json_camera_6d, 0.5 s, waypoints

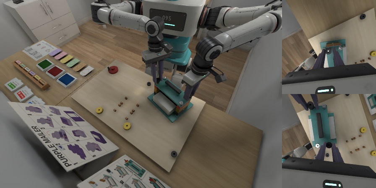R 89 -79 685, 13 73 68, -92 34 -19, 24. L 233 5 625, 6 58 81, -79 53 -32, 32. Base. Camera 681, -5 -59 -81
{"right": {"position": [0.089, -0.079, 0.685], "rotation": [0.367, 0.599, -0.712, -0.922, 0.339, -0.189], "gripper": 0.024}, "left": {"position": [0.233, 0.005, 0.625], "rotation": [0.614, 0.618, -0.491, -0.787, 0.526, -0.323], "gripper": 0.032}, "base": [0.000, 0.000, 0.000]}

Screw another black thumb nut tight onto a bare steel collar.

{"right": {"position": [0.090, -0.076, 0.689], "rotation": [0.368, 0.595, -0.714, -0.920, 0.344, -0.188], "gripper": 0.000}, "left": {"position": [0.232, -0.007, 0.634], "rotation": [0.613, 0.618, -0.492, -0.788, 0.520, -0.329], "gripper": 0.031}, "base": [0.000, 0.000, 0.000]}
